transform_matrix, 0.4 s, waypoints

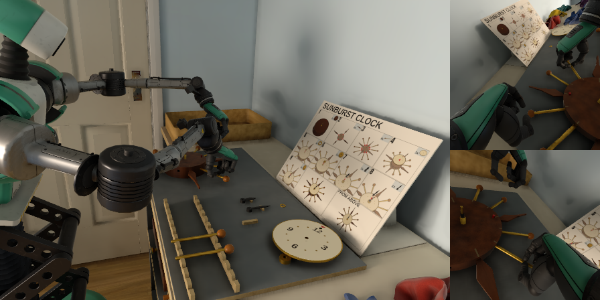R 598 -20 30, -6 9 -99, 86 51 -1, 0, tips 17 36 106, 19 53 108, 6 45 62, -10 43 56, -22 42 51. L 650 199 84, -17 -19 -97, -76 65 1, 7, tips 17 -31 107, 18 -63 108, 7 -44 74, -10 -40 66, -21 -39 60. Base. Camera 331 -892 457, 30 89 -34, 95 -31 3
right matrix: -0.510 0.858 -0.061 0.598 0.854 0.513 0.086 -0.020 0.105 -0.008 -0.994 0.030; gripper: 0.000; thumb: 0.017 0.036 0.106; index: 0.019 0.053 0.108; middle: 0.006 0.045 0.062; ring: -0.010 0.043 0.056; little: -0.022 0.042 0.051
left matrix: -0.622 -0.763 -0.174 0.650 -0.739 0.646 -0.191 0.199 0.258 0.010 -0.966 0.084; gripper: 0.007; thumb: 0.017 -0.031 0.107; index: 0.018 -0.063 0.108; middle: 0.007 -0.044 0.074; ring: -0.010 -0.040 0.066; little: -0.021 -0.039 0.060
base: 0.000 0.000 0.000

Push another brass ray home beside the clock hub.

right matrix: -0.511 0.857 -0.061 0.588 0.853 0.515 0.092 -0.003 0.110 -0.005 -0.994 0.030; thumb: 0.018 0.040 0.104; index: 0.020 0.048 0.105; ring: -0.010 0.044 0.055
left gripper: 0.009; index: 0.018 -0.062 0.108
